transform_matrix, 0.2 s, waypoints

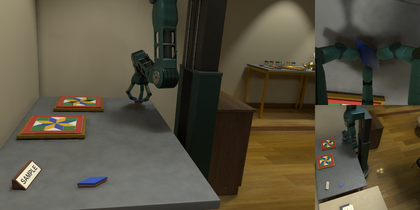R 93 -243 36, 0 0 -100, 40 92 0, 33, tips 0 -24 136, 22 13 137, -21 12 136. Base. Camera 420 1167 419, -28 -92 -27, -96 27 7
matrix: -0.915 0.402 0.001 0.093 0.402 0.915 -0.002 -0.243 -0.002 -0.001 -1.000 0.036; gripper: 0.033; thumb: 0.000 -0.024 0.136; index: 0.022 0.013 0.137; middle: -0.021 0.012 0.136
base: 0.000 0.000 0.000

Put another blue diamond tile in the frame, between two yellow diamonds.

matrix: -0.893 0.450 0.001 0.122 0.450 0.893 -0.002 -0.269 -0.002 -0.001 -1.000 0.042; gripper: 0.018; thumb: 0.000 -0.021 0.134; index: 0.014 0.008 0.132; middle: -0.016 0.010 0.133
